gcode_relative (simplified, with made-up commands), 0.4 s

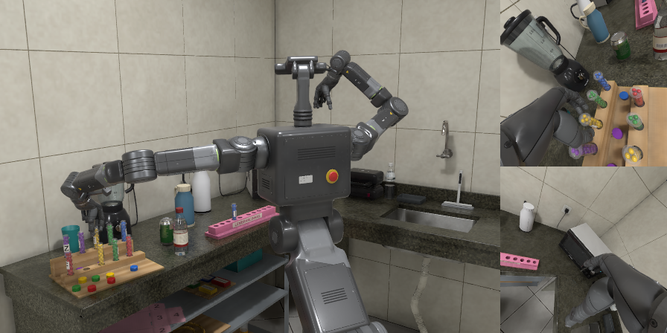R 391 -328 540, 0 0 -100, 100 0 0, 96, tips 15 -12 123, 21 106 124, 4 106 125, -13 107 122, -28 104 102. L 335 671 132, 0 0 -100, -90 44 0, 37, tips 15 -21 124, 24 -73 125, 7 -73 125, -10 -40 66, -22 -40 59. Base. Camera -1372 790 681, 90 -39 -19, -40 -92 -1

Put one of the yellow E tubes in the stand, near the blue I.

T1 G91 G1 X0.3 Y0.0 Z-0.1
T2 G91 G1 X0.1 Y-0.5 Z-7.2 A0.0 B0.0 C0.0 S37.1
